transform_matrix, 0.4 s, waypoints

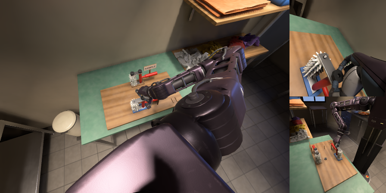R 331 -221 148, 0 0 -100, 99 16 0, 12, tips 14 22 91, 16 56 91, 5 38 53, -8 36 47, -18 35 43. Base. Head -39 62. Camera 100 -45 711, 37 -30 -88, -64 -77 0
matrix: -0.158 0.987 0.004 0.331 0.987 0.158 0.001 -0.221 0.000 0.004 -1.000 0.148; gripper: 0.012; thumb: 0.014 0.022 0.091; index: 0.016 0.056 0.091; middle: 0.005 0.038 0.053; ring: -0.008 0.036 0.047; little: -0.018 0.035 0.043
base: 0.000 0.000 0.000
head: -0.688 1.075

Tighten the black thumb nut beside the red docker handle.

matrix: -0.162 0.987 0.005 0.331 0.987 0.162 0.000 -0.220 -0.001 0.005 -1.000 0.149; gripper: 0.010; thumb: 0.014 0.022 0.090; index: 0.015 0.055 0.091; middle: 0.005 0.037 0.053; ring: -0.008 0.035 0.047
